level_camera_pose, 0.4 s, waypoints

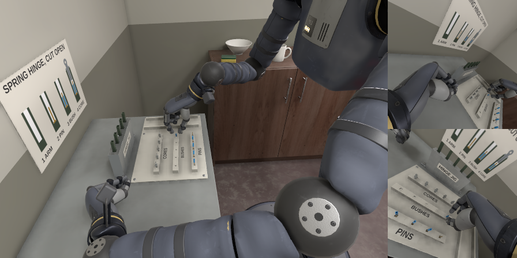R -75 463 647, -9 100 0, -100 -9 -4, 4, tips 15 33 125, 16 60 125, 6 44 74, -10 40 66, -22 39 59. L -184 432 396, 31 34 89, 94 0 -33, 0, tips 14 -39 123, 22 -48 125, 4 -49 125, -12 -51 122, -28 -53 110. Base. Camera 499, -2 58 81, 100 3 0
R481616412491600500400491496004t500500500i500500500m500500500r500500500l500500500 L454608349531534589594500467000t500500500i500500500m500500500r500500500l500500500 B500500500

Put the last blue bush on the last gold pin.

R481618412491600500400491496004t500501500r500500499l501500500 Lt501497500i501498500m500500499
